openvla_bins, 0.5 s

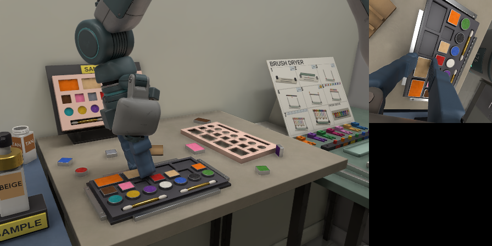R -76 89 581, 25 93 26, 54 9 -84, 29. Base. Camera 291, 2 -95 -31

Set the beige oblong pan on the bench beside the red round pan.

108 119 142 128 128 128 70 128 128 128
